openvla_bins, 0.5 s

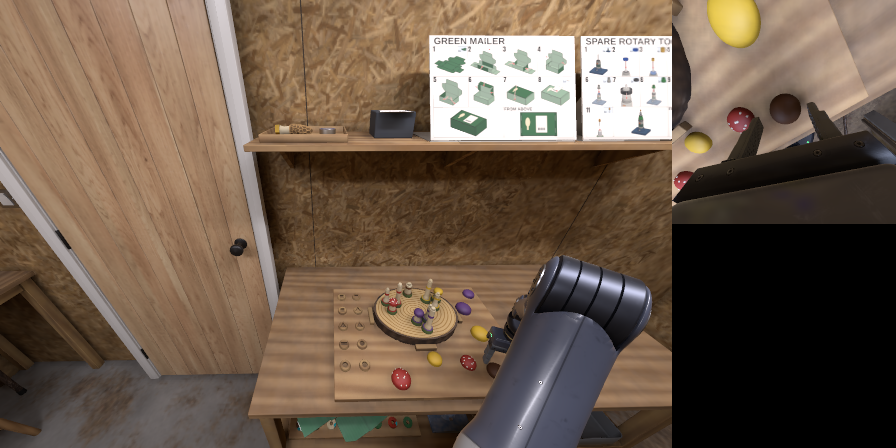R 496 419 676, -1 88 48, 95 17 -28, 66. Base. Camera 760, 0 -87 -49

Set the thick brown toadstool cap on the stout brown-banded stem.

128 129 129 128 128 128 152 128 128 128
